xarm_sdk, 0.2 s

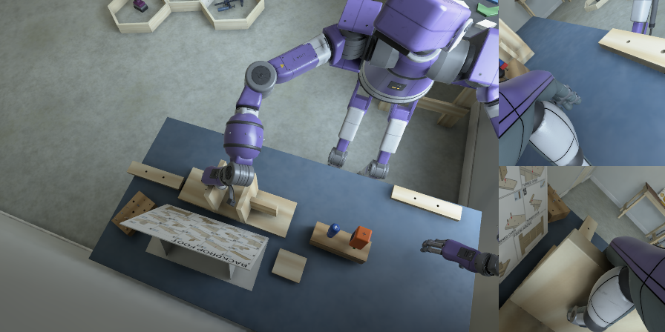R 571 -476 134, -10 -2 -99, 5 -100 1, 14, tips 16 30 125, 21 59 126, 4 59 125, -12 59 122. L 508 309 62, 0 0 -100, 27 96 0, 96, tips 15 12 123, 21 -106 124, 4 -107 125, -13 -107 121. Base. Camera 874 -141 1194, -35 -22 -91, -37 92 -8
right.set_servo_cartesian([570.9, -475.9, 134.1, 179.2, 6.0, 2.9])
right.set_gripper_position(125)
right.move_thumb(15.6, 30.1, 124.5)
right.move_index(20.8, 59.1, 125.9)
right.move_middle(4.0, 59.2, 124.9)
right.move_ring(-12.3, 58.8, 121.9)
left.set_servo_cartesian([507.9, 308.7, 61.6, 180.0, 0.1, 164.4])
left.set_gripper_position(850)
left.move_thumb(14.8, 11.7, 123.1)
left.move_index(21.2, -106.0, 124.1)
left.move_middle(4.1, -106.8, 125.0)
left.move_ring(-12.8, -107.1, 121.4)
base.move(0.0, 0.0, 0.0)

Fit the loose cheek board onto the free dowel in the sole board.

right.set_servo_cartesian([570.9, -475.9, 128.1, 179.0, 6.1, 3.0])
right.set_gripper_position(3)
right.move_thumb(16.6, 45.1, 120.5)
right.move_index(20.1, 48.1, 122.2)
right.move_middle(4.2, 55.4, 123.1)
right.move_ring(-12.1, 56.9, 120.9)
left.set_servo_cartesian([507.7, 309.1, 61.7, 180.0, 0.1, 164.4])
left.move_thumb(14.9, 11.4, 123.0)
left.move_index(21.1, -105.4, 124.1)
left.move_middle(4.0, -106.8, 125.0)
left.move_ring(-12.8, -107.3, 121.4)
base.move(0.0, -0.1, 0.0)
